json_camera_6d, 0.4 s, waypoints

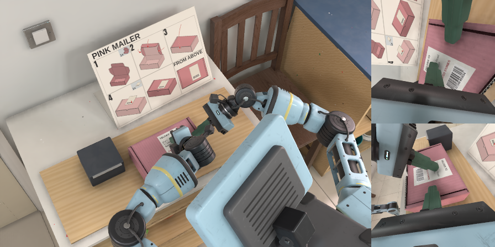R 36 35 1478, -76 60 25, -46 -76 46, 0. L -40 54 1461, -40 -13 91, 36 89 28, 0. Base. Camera 1355, 3 -53 -85
{"right": {"position": [0.036, 0.035, 1.478], "rotation": [-0.467, -0.237, -0.852, -0.455, -0.762, 0.461], "gripper": 0.000}, "left": {"position": [-0.040, 0.054, 1.461], "rotation": [0.846, -0.436, 0.307, 0.356, 0.890, 0.284], "gripper": 0.000}, "base": [0.000, 0.000, 0.000]}

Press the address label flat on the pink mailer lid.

{"right": {"position": [0.035, 0.040, 1.488], "rotation": [-0.487, -0.229, -0.843, -0.457, -0.756, 0.469], "gripper": 0.000}, "left": {"position": [-0.069, 0.036, 1.477], "rotation": [0.846, -0.436, 0.308, 0.357, 0.891, 0.281], "gripper": 0.000}, "base": [0.000, 0.000, 0.000]}
